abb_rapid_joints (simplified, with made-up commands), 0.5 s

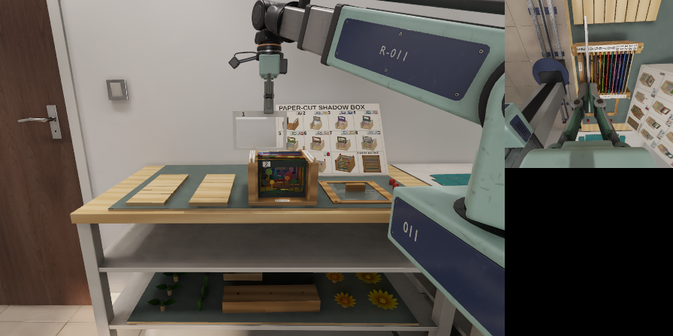R joints 62 110 68 68 0 -110 -60, 317 -493 1075, 1 0 -100, -3 -100 0, 1. Torso joints 612. Base. Camera 371 268 1108, -1 -97 -25, -100 1 -1
MoveAbsJ [61.7,109.7,67.6,67.6,0.3,-109.5,-59.8], v10, fine, tool0;
g_MoveTo 1.0;
Set_torso [611.8];
Set_base [0.0,0.0,0.0];

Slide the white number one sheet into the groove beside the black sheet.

MoveAbsJ [66.3,109.8,41.1,41.0,0.0,-109.9,-64.4], v300, fine, tool0;
g_MoveTo 0.0;
Set_base [-0.2,0.0,0.0];
